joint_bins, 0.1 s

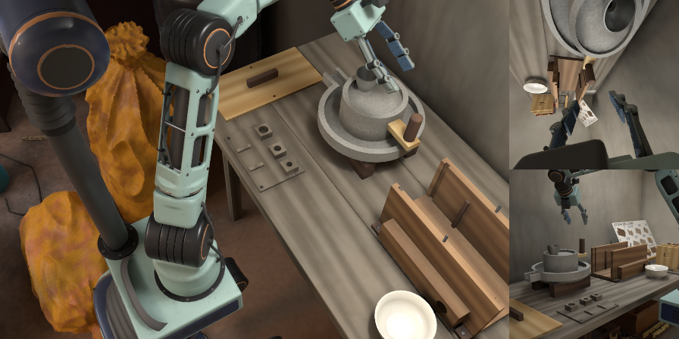R joints -48 26 -27 77 -35 78 -88, 583 80 320, 33 -63 -70, 88 47 -1, 70. Torso joints 240. Base. Camera -54 -475 1070, 27 52 -81, 87 -49 -2

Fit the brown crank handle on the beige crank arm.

done
